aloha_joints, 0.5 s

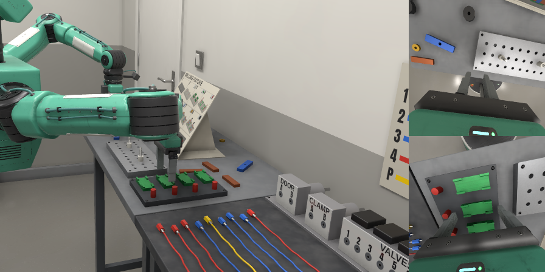R joints 113 64 -116 124 -85 80 -111, 466 -308 57, 0 0 -100, 20 98 0, 98. L joints 121 35 -113 116 111 -75 62, 489 122 133, 0 0 -100, -20 -98 0, 30. Torso joints 601. Base. Camera -182 -1364 549, 57 77 -29, 81 -58 6
[2.111, 0.608, -1.979, 2.029, 1.937, -1.314, 1.084, 0.27, 1.981, 1.123, -2.033, 2.168, -1.477, 1.399, -1.944, 0.89, 0.601, 0.000, 0.000, 0.000]

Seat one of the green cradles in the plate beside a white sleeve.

[2.111, 0.607, -1.979, 2.028, 1.937, -1.314, 1.083, 0.27, 1.961, 1.122, -2.037, 2.168, -1.496, 1.384, -1.941, 0.89, 0.601, 0.000, 0.000, 0.000]
